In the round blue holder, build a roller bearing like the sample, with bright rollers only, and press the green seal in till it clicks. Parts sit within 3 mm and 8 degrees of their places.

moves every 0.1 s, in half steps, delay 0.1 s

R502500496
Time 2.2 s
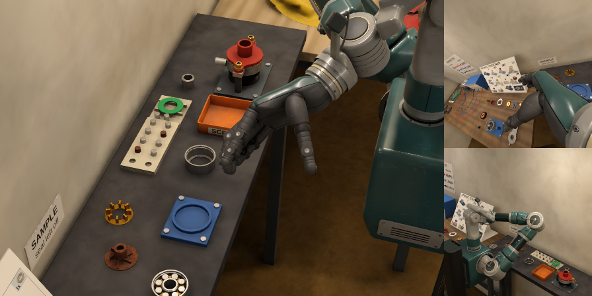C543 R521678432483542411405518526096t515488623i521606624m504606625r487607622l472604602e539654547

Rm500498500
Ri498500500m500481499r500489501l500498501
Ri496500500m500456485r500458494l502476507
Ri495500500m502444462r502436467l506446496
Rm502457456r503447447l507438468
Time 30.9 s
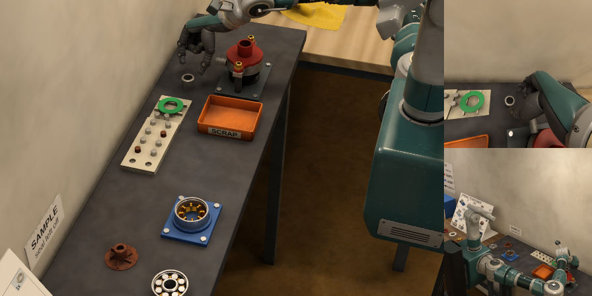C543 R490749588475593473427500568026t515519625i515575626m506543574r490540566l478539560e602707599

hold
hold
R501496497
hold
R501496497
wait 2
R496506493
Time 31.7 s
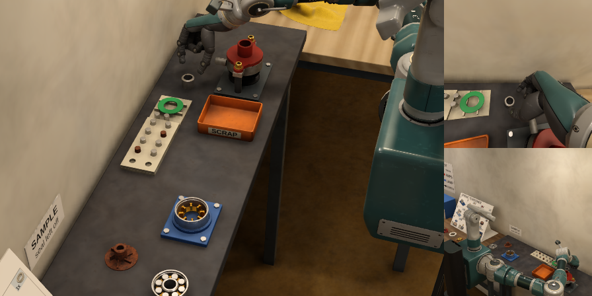C543 R490748588475593473427500568026t515519625i515575626m506543574r490540566l478539560e602707599

R494516490
R494522490
R495520492
R496518493
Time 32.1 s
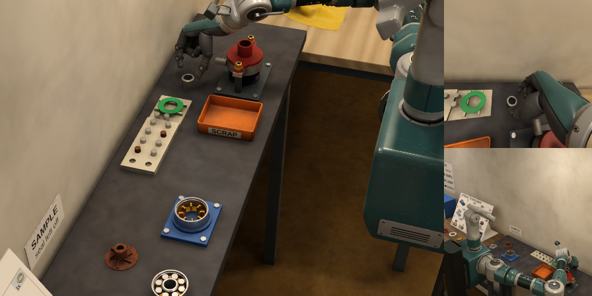C543 R489750587475593473427500568026t515519625i515575626m506543574r490540566l478539560e601708599

R498520494
R500520496
R500516496
R501508497
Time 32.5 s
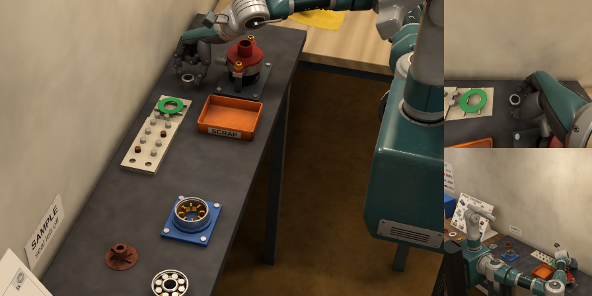C543 R488756586475593473427500568026t515519625i515575626m506543574r490540566l478539560e600709599

hold
hold
Rt500504500i500497500
Rt500507500i500494500
hold
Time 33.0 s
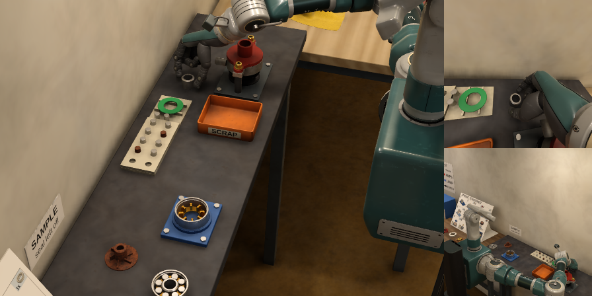C543 R488757586475593473427500568026t515519625i515575626m506543574r490540566l478539560e600709599

Rt500506500i500494500
Rt500502500
Rt500505499i500494499m500500499r500500499l501500499
Rt500510497i501491497m500500497r500500497l501500497
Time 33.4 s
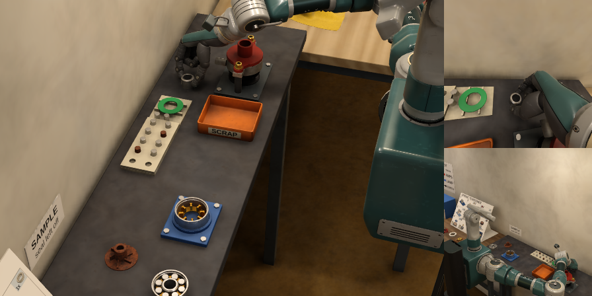C543 R488757586475593473427500568015t515526625i516569626m506543574r490540566l478539560e600709599

Rt500512497i501488497
Rm500500497r500500497
Rt501511497m500500497r500500497l501500498
Rm500500497l501500498
Rm500500497r500500497l500500498
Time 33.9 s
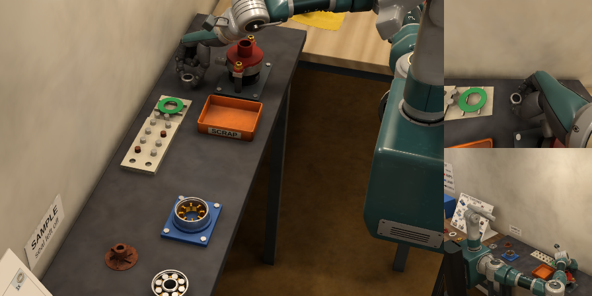C543 R488757586475593473427500568013t515528624i515567625m506544570r490540562l479539557e600709599

Rm500500497r500500497l500500498
R501496497
R501484497m500500497r500501497l500501498
R500468493
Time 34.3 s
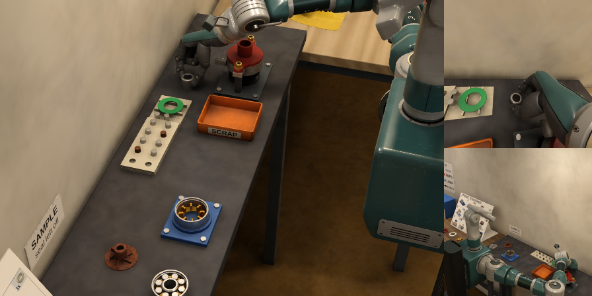C543 R488757586475593473427500568012t515528624i515567625m506544566r490540559l479540554e600709599

R503452475500494500500
R504444450500486500500m500501498r500501499l500501498
R504448421500480500500
R506458401500478500500
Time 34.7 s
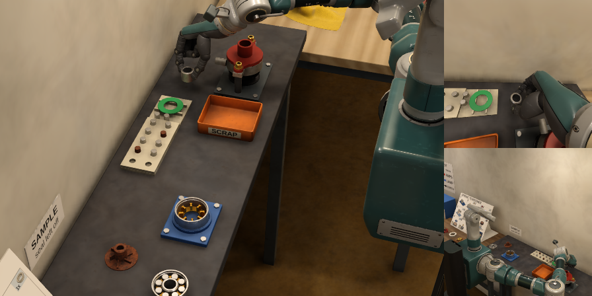C543 R488748582477593472424500564013t515528624i515567625m507544564r490541557l478541552e599708599

R506470390500474500500m500501499r499501499
R506478387500472500500
R505486385500472500500e465482496
R505490385500470500500
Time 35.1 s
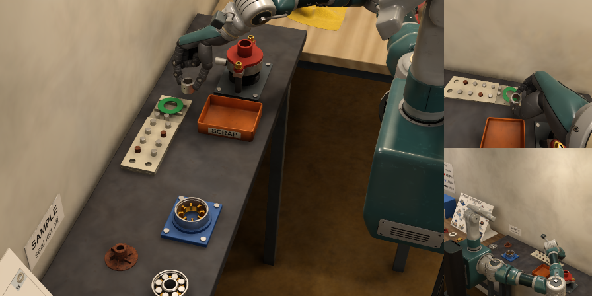C543 R489741560482593468413500550013t515528624i515567625m506545562r490542556l478541551e594706599

R505492385500470500500
R505496385500470500500
R505500385500470500500
R507500384500468500500
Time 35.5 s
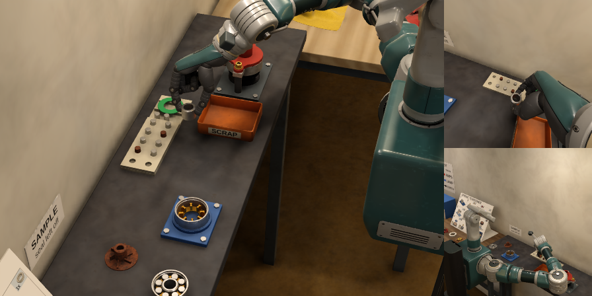C543 R490740536489593466405500530013t515528624i515567625m506545562r490542556l478541551e583703598

R507502384500470500500e432490482
R505504385498470501500
R505508385498472501500
R505510385500474500500
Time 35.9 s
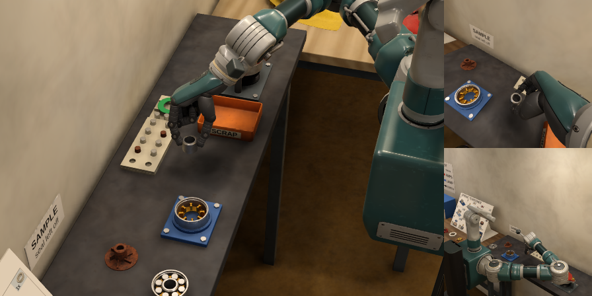C543 R491741512497593464400500508013t515528624i515567625m506545562r490542556l478541551e567702594

R506512390500476500500
R505514400500480500500
R504512424500486500500
R503508448500492500500e464496473
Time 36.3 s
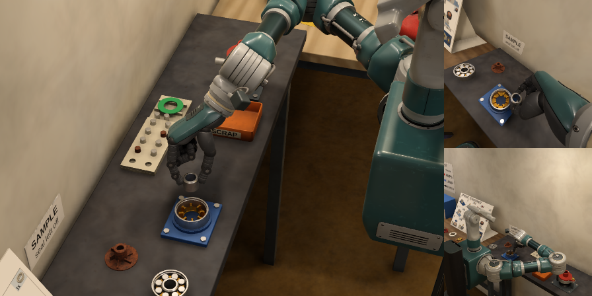C543 R492743489503593464400500490013t515528624i515567625m506545562r490542556l478541551e549702584

R503504475498496501500
hold
hold
hold
